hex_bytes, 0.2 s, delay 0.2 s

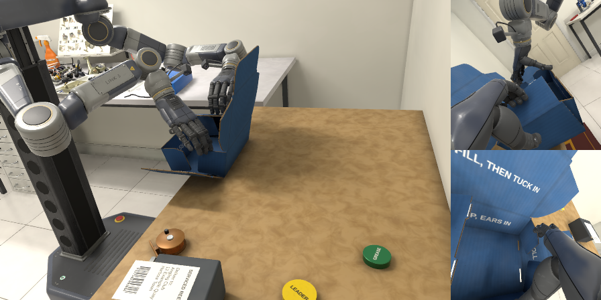R -146 410 840, -1 100 3, 66 3 -75, 96, tips 15 -36 106, 21 131 106, 4 131 108, -13 131 104, -30 122 88. L -66 391 1007, -13 88 -46, 29 47 83, 64, tips 15 -7 124, 21 -86 125, 4 -86 126, -13 -88 122, -28 -89 109. Base. Camera 1246, -6 46 88, 99 12 0

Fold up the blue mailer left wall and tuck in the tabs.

7FD7F984F7237F77F20008008008007FE7F07FF8008008008008008008008008007FF8047FF8008008005358008008008008008007F87F47FD800800800800800800800800800
